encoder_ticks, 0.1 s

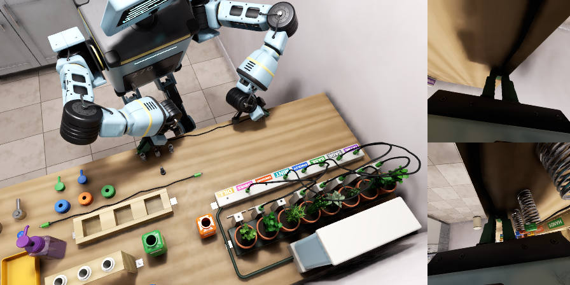R joints 136 15 -125 122 99 -97 12, 356 -199 876, -2 -67 -74, 100 -4 0, 13. L joints 139 34 -133 116 76 -94 -22, 469 321 876, 14 66 -74, -98 20 0, 13. Torso joints 388. Base. Camera 906 -235 1833, -39 27 -88, 53 84 2
3601,2215,624,3438,3178,949,2181,13,3633,2434,536,3367,2908,979,1793,13,388,0,0,2048

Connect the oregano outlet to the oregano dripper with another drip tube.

3599,2216,623,3438,3176,951,2180,0,3632,2435,535,3365,2906,983,1791,0,387,0,0,2048
